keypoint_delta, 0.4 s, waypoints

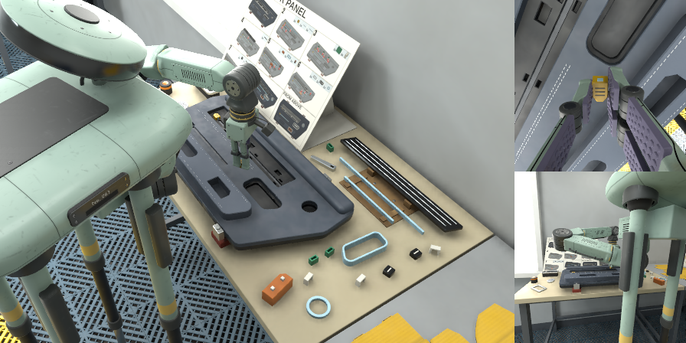R -34 960 1051, 0 100 -1, -42 0 -91, 15. Base. Camera 1903, 0 69 72, 100 0 0

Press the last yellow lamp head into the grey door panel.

R429500626504500491498501514 B500500500
